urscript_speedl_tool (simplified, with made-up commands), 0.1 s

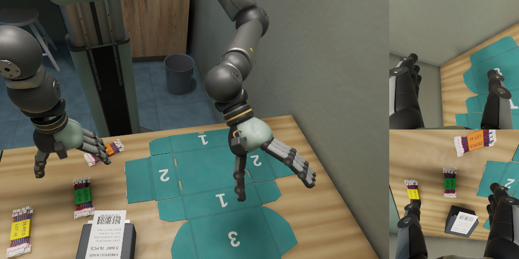R -246 552 327, 0 100 0, 91 0 42, 126, tips 0 -75 145, 23 74 147, 0 74 147, -23 74 147. L 201 468 242, 48 53 -70, -72 69 2, 126, tips 0 76 145, 23 -74 147, 0 -74 147, -23 -74 147. Base. Camera 1515, 7 77 63, 100 -9 0

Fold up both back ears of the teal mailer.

right: speedl(in_tool([-0.002, 0.003, 0.000, 0.00, 0.00, 0.00]), a=5)
right: rq_move(0)
right: set_thumb([0.000, 0.000, 0.000])
right: set_index([0.000, 0.000, 0.000])
right: set_middle([0.000, 0.000, 0.000])
right: set_ring([0.000, 0.000, 0.000])
left: speedl(in_tool([-0.046, 0.010, 0.029, -0.04, 0.48, 0.70]), a=5)
left: rq_move(0)
left: set_thumb([0.000, 0.000, 0.000])
left: set_index([0.000, 0.000, 0.000])
left: set_middle([0.000, 0.000, 0.000])
left: set_ring([0.000, 0.000, 0.000])
set_base([0.000, 0.000, 0.00])
